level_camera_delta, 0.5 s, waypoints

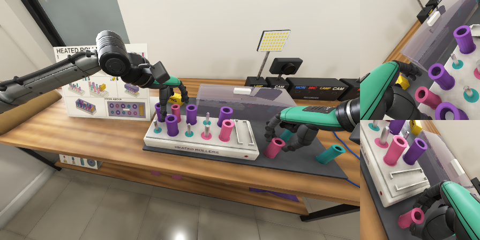R 254 287 199, 0 100 0, -41 0 91, 23, tips 14 26 124, 24 65 126, 6 64 125, -10 40 62, -21 39 56. L -33 243 319, 8 100 2, -65 7 -76, 91, tips 15 6 125, 24 -100 125, 6 -99 126, -10 -41 65, -22 -39 58. Base. Camera 358, -4 69 73, 100 6 0

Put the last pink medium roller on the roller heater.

R499489500500500500485t502509499i499493498m500497499r500501496l501501496 L494490500500500500505t501503499i500497500m500497499r500500502l500500501 B500500500
